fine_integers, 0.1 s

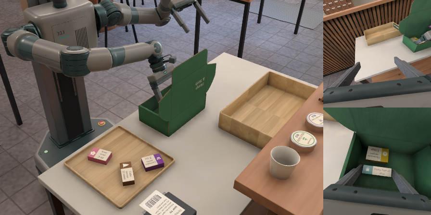R 648 167 22, 49 6 -87, 13 -99 0, 108. L 422 531 208, 82 0 -57, -5 -100 -7, 128. Base. Camera 1516 -673 927, -60 53 -61, 66 75 -1
64830,16706,2249,-29992,-2034,-7934,10839,42180,53101,20772,-27473,1193,-14363,12800,0,0,0

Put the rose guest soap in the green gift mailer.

64827,16770,2431,-29980,-2019,-7940,11439,42197,53110,20761,-27459,1199,-14371,12800,-6,7,2
